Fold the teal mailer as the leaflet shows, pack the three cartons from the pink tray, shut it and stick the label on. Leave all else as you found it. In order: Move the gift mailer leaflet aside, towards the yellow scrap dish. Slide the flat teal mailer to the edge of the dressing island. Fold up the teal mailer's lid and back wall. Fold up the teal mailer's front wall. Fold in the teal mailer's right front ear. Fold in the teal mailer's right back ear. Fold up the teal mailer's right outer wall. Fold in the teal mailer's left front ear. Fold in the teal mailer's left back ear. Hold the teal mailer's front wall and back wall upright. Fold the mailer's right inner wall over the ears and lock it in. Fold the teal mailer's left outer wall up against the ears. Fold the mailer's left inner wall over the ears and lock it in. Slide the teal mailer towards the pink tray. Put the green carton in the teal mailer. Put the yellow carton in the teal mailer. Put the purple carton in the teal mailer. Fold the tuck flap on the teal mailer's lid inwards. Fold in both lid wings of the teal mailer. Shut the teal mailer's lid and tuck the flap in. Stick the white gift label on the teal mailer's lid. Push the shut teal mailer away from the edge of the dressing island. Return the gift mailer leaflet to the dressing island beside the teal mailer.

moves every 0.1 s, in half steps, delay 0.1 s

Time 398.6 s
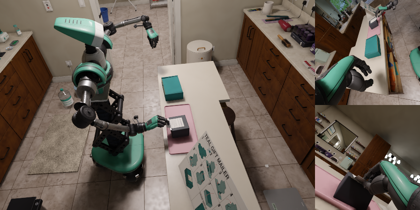C543 R496759478586550513549413508000t515541623i523551625m506551625r490541558l479540553e391698442 L474724661500600500449500586015t515468625i523438626m506438625r490460566l479461560e385695698

Rt502518492i498488495m499491495r500501498l500501498
hold
R497498500
Ri496489495r499501499l500501499
R500492500
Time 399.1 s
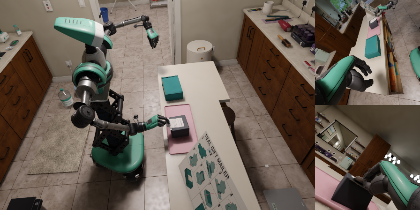C543 R496758478586550513550413507000t515541623i524550625m507551625r490542556l478541551e391697442 L474724661500600500449500586015t515468625i523438626m506438625r490460566l479461560e385695698

R504482501
R512472501
R518466504
R520464503
R520466503
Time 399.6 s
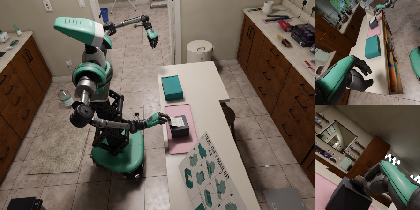C543 R499752479586550513550413507000t515541623i523550625m507551625r490542556l478542551e389695442 L474724661500600500449500586015t515468625i523438626m506438625r490460566l479461560e385695698

R520466503
R519464502
R516464502
R512468501
R506468502
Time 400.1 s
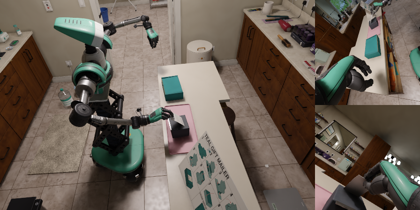C543 R504743479586550513550413507000t515541623i523550625m507551625r490542556l478542551e388694442 L474724661500600500449500586015t515468625i523438626m506438625r490460566l479461560e385695698

R500468500
R496468499
R494466498
R494472501
hold
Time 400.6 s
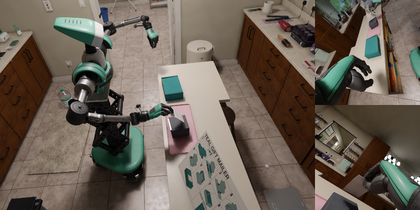C543 R503735479586550513550413507000t515541623i523550625m507551625r490542556l478542551e385690441 L474724661500600500449500586015t515468625i523438626m506438625r490460566l479461560e385695698

R500496500
hold
hold
R501488538 L521498463500504500500
R501478580 L541496428500506500500
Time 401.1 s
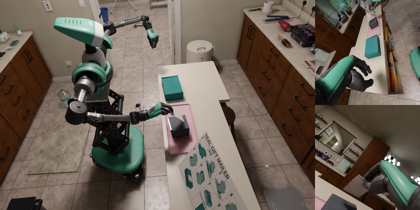C543 R503733484586550513549413507000t515541623i523550625m507551625r490542556l478542551e385690441 L476724656500600500450500587015t515468625i523438626m506438625r490460566l479461560e387697698

R502484608 L554496408500508500500
R503496614 L554496408500508500500
R502500615500502500500 L552494407500508500500
R500500614 L551494408500508500500
R499500616 L550494410500508500500
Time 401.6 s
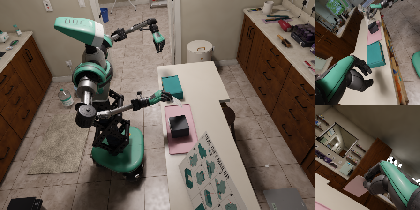C543 R504732513586550512550413507000t515541623i523550625m507551625r490542556l478542551e398701443 L490722633499600500457499590015t515468625i523438626m506438625r490460566l479461560e411708689

R500500617e582558531 L550494410498508499500e578506449
R503500616 L551494408500508497500
R503498616500500500500 L551494408501510498500
R502502615500502500500 L550496410500510500500
R500500614 L550496410498508499500
